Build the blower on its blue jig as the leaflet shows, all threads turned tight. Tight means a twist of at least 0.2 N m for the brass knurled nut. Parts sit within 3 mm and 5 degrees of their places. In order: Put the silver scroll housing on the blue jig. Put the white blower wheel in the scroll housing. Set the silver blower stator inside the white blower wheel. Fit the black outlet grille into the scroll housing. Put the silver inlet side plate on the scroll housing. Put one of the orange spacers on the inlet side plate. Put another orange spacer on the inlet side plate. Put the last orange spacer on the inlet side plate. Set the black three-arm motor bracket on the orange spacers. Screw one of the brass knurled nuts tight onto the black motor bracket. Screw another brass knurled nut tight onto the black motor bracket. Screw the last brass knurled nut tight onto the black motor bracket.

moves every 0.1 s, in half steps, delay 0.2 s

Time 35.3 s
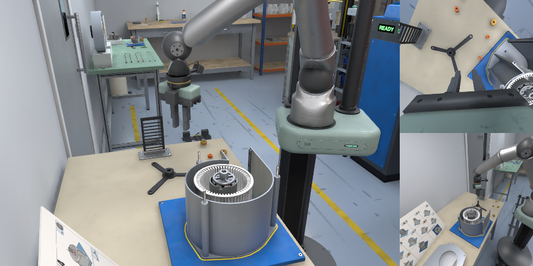C524 R482594470500600505579503439026e562492469

R443512602497540503500e441524516
R445510603498540501500e438526522
R446510601498540501500e435530525
R444510600498538501500e433534529
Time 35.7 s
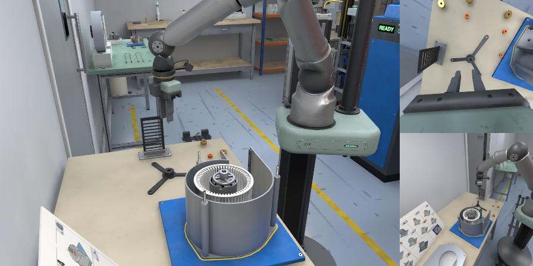C524 R469596493500600502556502417026e548498472

R448510595498536499500e435536531
R456512581498532499500e444534530
R467514563498524501500e457528525
R481518536499514502500e473520515
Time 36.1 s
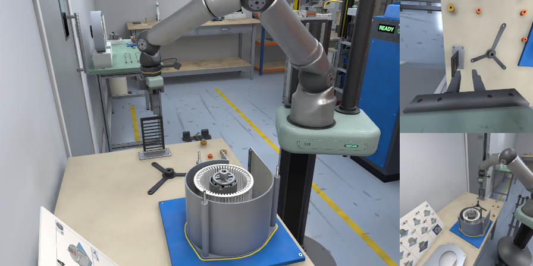C524 R458599513501600500531500405026e534506479

R491522516500508500500
R497516503
hold
R500500500
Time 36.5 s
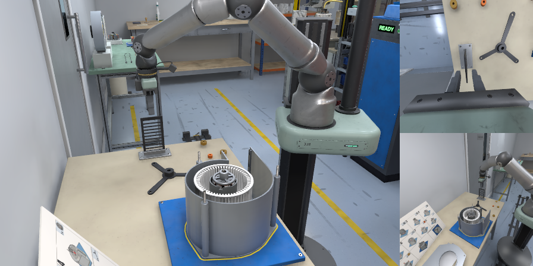C524 R455603519501600500524500403026e529509481

hold
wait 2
R500520500
R502538501
R501540502502502501500
